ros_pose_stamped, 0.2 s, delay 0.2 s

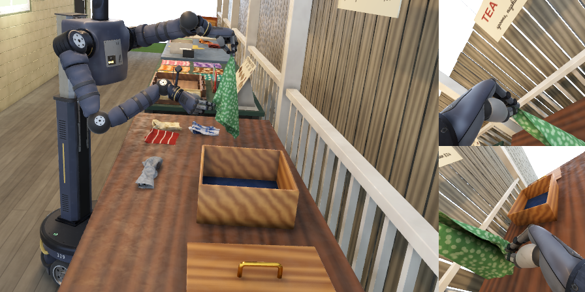R 613 -1 209, 76 59 -28, 58 -80 -12, 0, tips 15 41 125, 24 49 125, 9 50 126, -10 43 56, -22 42 51. L 668 44 433, 32 41 -86, -75 -44 -49, 0, tips 13 -42 125, 24 -47 125, 4 -48 126, -10 -43 56, -22 -42 51. Base. Camera 1338 -1705 686, -35 88 -33, 92 39 8
right_pose: {position: {x: 0.6127, y: -0.0007, z: 0.2089}, orientation: {x: -0.773, y: -0.212, z: -0.552, w: 0.230}}
right_gripper: {position: 0.0000}
right_thumb: {thumb_x: 0.0154, thumb_y: 0.0405, thumb_z: 0.1252}
right_index: {index_x: 0.0239, index_y: 0.0493, index_z: 0.1254}
right_middle: {middle_x: 0.0086, middle_y: 0.0502, middle_z: 0.1263}
right_ring: {ring_x: -0.0097, ring_y: 0.0430, ring_z: 0.0559}
right_little: {little_x: -0.0220, little_y: 0.0415, little_z: 0.0508}
left_pose: {position: {x: 0.6684, y: 0.0441, z: 0.4332}, orientation: {x: -0.848, y: 0.458, z: -0.044, w: 0.265}}
left_gripper: {position: 0.0000}
left_thumb: {thumb_x: 0.0135, thumb_y: -0.0418, thumb_z: 0.1245}
left_index: {index_x: 0.0239, index_y: -0.0474, index_z: 0.1248}
left_middle: {middle_x: 0.0038, middle_y: -0.0481, middle_z: 0.1260}
left_ring: {ring_x: -0.0104, ring_y: -0.0431, ring_z: 0.0558}
left_little: {little_x: -0.0220, little_y: -0.0418, little_z: 0.0509}
base: {forward: 0.0000, left: 0.0000, turn_left: 0.000}

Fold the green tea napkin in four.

right_pose: {position: {x: 0.6241, y: -0.0330, z: 0.2177}, orientation: {x: -0.787, y: -0.292, z: -0.510, w: 0.187}}
right_thumb: {thumb_x: 0.0165, thumb_y: 0.0602, thumb_z: 0.1176}
right_index: {index_x: 0.0211, index_y: 0.0406, index_z: 0.1221}
right_middle: {middle_x: 0.0058, middle_y: 0.0402, middle_z: 0.1207}
right_ring: {ring_x: -0.0098, ring_y: 0.0432, ring_z: 0.0557}
right_little: {little_x: -0.0216, little_y: 0.0412, little_z: 0.0507}
left_pose: {position: {x: 0.6705, y: 0.0511, z: 0.4230}, orientation: {x: -0.832, y: 0.494, z: -0.052, w: 0.247}}
left_thumb: {thumb_x: 0.0172, thumb_y: -0.0605, thumb_z: 0.1169}
left_index: {index_x: 0.0212, index_y: -0.0382, index_z: 0.1211}
left_middle: {middle_x: 0.0049, middle_y: -0.0387, middle_z: 0.1209}
left_ring: {ring_x: -0.0106, ring_y: -0.0428, ring_z: 0.0556}
left_little: {little_x: -0.0216, little_y: -0.0418, little_z: 0.0509}
base: {forward: -0.0001, left: 0.0000, turn_left: 0.000}
